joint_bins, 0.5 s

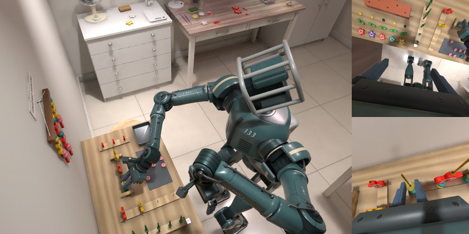R joints 77 24 -89 86 36 -67 -106, 638 -88 83, 70 -1 -71, -2 -100 -1, 22. L joints 130 43 -98 94 121 -107 54, 416 206 369, 0 0 -100, 0 -100 0, 110. Torso joints 352. Base. Camera 633 484 1165, -27 -59 -76, -91 40 0

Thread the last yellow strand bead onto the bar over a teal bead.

119 126 124 122 118 136 133 86 128 128 128 128 128 128 128 255 128 128 128 128
